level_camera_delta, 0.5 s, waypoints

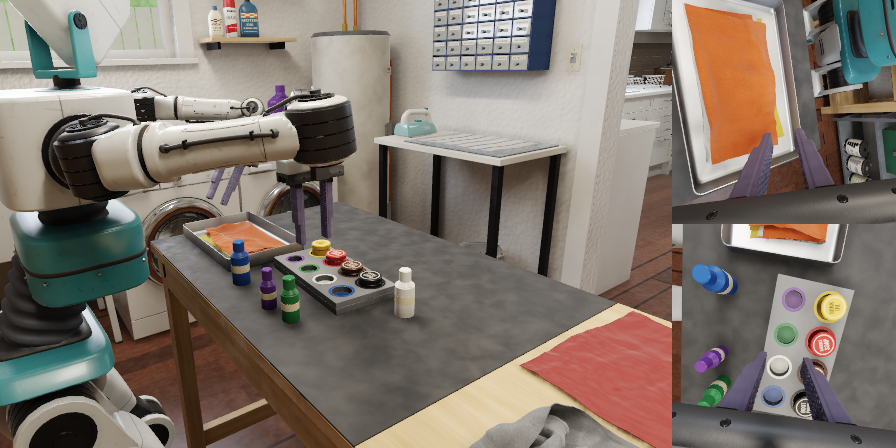R -54 338 955, 0 100 1, 82 -1 57, 50. L -325 341 1277, -37 83 -43, -69 -55 -48, 32. Base. Camera 448, -1 31 95, 100 3 0

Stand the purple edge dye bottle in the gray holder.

R430500416499500501497 L500500500500500500500 B500500500
